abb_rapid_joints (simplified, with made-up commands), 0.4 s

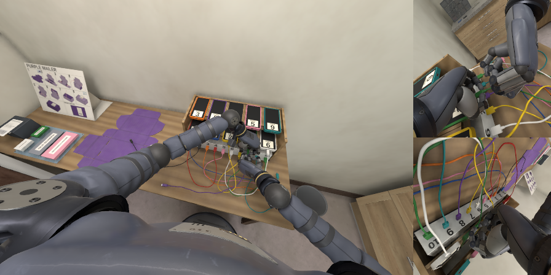R joints 3 41 -49 125 -11 -41 -56, 451 -108 125, 96 -12 -26, 0 91 -42, 5, tips 17 32 106, 18 62 107, 7 43 74, -10 40 66, -21 39 59. L joints 41 6 -53 77 65 -71 -40, 477 -101 99, -8 -6 -99, -2 100 -6, 2, tips 16 -34 107, 18 -56 109, 7 -45 63, -10 -43 57, -22 -41 51. Torso joints 790. Base. Head 14 55. Camera 120 17 691, 56 14 -82, 24 -97 0
T_ROB_R: MoveAbsJ [2.9,41.3,-49.3,125.5,-11.1,-40.5,-56.3], v10, fine, tool0;
T_ROB_R: g_MoveTo 5.3;
T_ROB_R: Set_thumb [17.3,32.3,106.0];
T_ROB_R: Set_index [17.9,61.8,107.4];
T_ROB_R: Set_middle [6.6,43.4,73.9];
T_ROB_R: Set_ring [-9.9,40.2,66.2];
T_ROB_R: Set_little [-21.4,39.2,59.4];
T_ROB_L: MoveAbsJ [41.4,5.7,-52.8,77.1,64.7,-71.0,-40.4], v10, fine, tool0;
T_ROB_L: g_MoveTo 1.7;
T_ROB_L: Set_thumb [16.5,-34.0,106.7];
T_ROB_L: Set_index [18.5,-56.2,109.0];
T_ROB_L: Set_middle [6.7,-45.3,63.3];
T_ROB_L: Set_ring [-10.0,-42.7,56.6];
T_ROB_L: Set_little [-22.0,-41.3,51.5];
Set_torso [790.4];
Set_base [0.0,0.0,0.0];
Set_head [13.8,55.0];

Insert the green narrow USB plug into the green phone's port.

T_ROB_R: MoveAbsJ [3.0,41.4,-49.3,125.5,-11.1,-40.5,-56.3], v10, fine, tool0;
T_ROB_R: g_MoveTo 5.4;
T_ROB_R: Set_thumb [17.2,32.2,106.1];
T_ROB_R: Set_index [18.1,62.0,107.3];
T_ROB_R: Set_middle [6.6,43.4,74.0];
T_ROB_R: Set_ring [-9.9,40.2,66.3];
T_ROB_R: Set_little [-21.3,39.1,60.1];
T_ROB_L: MoveAbsJ [40.1,6.3,-52.6,79.7,60.0,-68.4,-33.7], v30, fine, tool0;
T_ROB_L: g_MoveTo 0.2;
T_ROB_L: Set_thumb [20.5,-56.0,92.6];
T_ROB_L: Set_index [23.5,-35.3,93.4];
T_ROB_L: Set_middle [6.7,-45.3,63.2];
T_ROB_L: Set_ring [-10.3,-42.9,56.7];
T_ROB_L: Set_little [-21.7,-41.3,51.5];
Set_head [13.9,55.0];
